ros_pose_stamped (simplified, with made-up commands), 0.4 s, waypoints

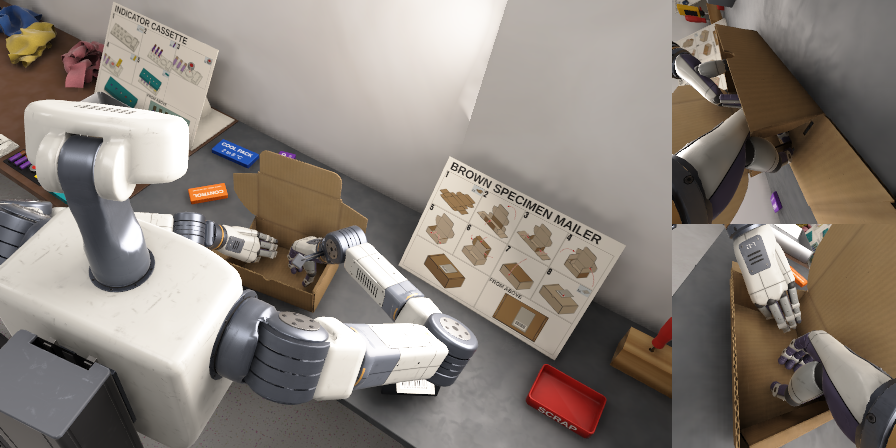R 500 -47 23, -12 8 -99, 56 83 0, 30, tips 15 25 125, 21 69 125, 4 69 126, -12 69 121, -28 72 110. L 523 109 18, 68 20 -71, -11 98 17, 24, tips 16 -41 123, 22 -55 120, 3 -106 126, -13 -106 121, -28 -104 102. Base. Camera -289 -400 1134, 64 23 -73, 39 -92 6
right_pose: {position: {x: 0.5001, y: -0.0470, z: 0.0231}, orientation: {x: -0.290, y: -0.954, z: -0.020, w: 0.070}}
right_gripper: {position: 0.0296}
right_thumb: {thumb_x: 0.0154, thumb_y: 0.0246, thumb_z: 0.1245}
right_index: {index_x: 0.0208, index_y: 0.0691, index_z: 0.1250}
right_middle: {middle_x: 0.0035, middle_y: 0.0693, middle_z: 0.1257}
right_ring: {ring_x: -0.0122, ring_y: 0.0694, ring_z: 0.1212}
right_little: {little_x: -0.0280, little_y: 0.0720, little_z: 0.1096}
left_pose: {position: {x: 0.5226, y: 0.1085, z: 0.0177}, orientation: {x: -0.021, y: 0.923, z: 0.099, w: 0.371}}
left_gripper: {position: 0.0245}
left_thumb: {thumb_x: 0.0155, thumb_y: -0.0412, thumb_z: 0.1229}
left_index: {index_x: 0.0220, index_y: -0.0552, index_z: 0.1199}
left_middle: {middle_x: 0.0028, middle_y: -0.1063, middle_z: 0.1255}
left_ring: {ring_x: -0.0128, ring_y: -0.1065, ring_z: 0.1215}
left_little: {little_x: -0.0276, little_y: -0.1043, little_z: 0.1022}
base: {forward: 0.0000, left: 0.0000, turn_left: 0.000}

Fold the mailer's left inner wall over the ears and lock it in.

right_pose: {position: {x: 0.5020, y: -0.0473, z: 0.0037}, orientation: {x: -0.290, y: -0.954, z: -0.021, w: 0.069}}
right_thumb: {thumb_x: 0.0154, thumb_y: 0.0239, thumb_z: 0.1243}
right_index: {index_x: 0.0208, index_y: 0.0690, index_z: 0.1250}
right_middle: {middle_x: 0.0038, middle_y: 0.0697, middle_z: 0.1251}
right_ring: {ring_x: -0.0122, ring_y: 0.0696, ring_z: 0.1212}
right_little: {little_x: -0.0279, little_y: 0.0720, little_z: 0.1096}
left_pose: {position: {x: 0.5239, y: 0.1094, z: 0.0168}, orientation: {x: -0.016, y: 0.925, z: 0.114, w: 0.363}}
left_gripper: {position: 0.0098}
left_thumb: {thumb_x: 0.0152, thumb_y: -0.0525, thumb_z: 0.1184}
left_index: {index_x: 0.0212, index_y: -0.0518, index_z: 0.1194}
left_middle: {middle_x: 0.0042, middle_y: -0.1066, middle_z: 0.1247}
left_little: {little_x: -0.0275, little_y: -0.1045, little_z: 0.1021}
base: {forward: 0.0000, left: 0.0001, turn_left: 0.000}
